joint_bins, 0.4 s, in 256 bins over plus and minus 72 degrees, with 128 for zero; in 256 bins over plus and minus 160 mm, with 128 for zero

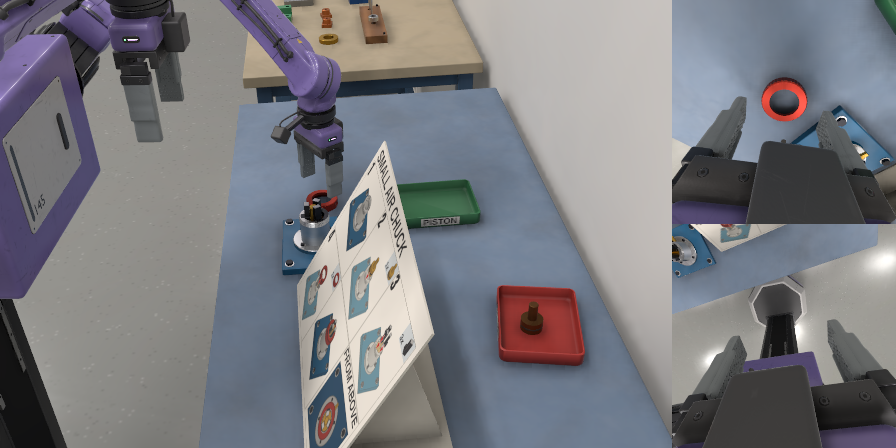R joints 153 37 72 107 101 122 -156, 343 -106 422, 0 0 -100, 0 -100 0, 94. L joints 135 47 18 107 -50 -60 87, 474 330 55, -1 0 -100, 62 -79 0, 82. Torso joints 774. Base. Camera 632 -935 835, -9 82 -57, 100 7 -5

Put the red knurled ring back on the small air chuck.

128 127 128 127 128 128 128 255 127 128 128 127 128 128 127 221 128 128 128 128
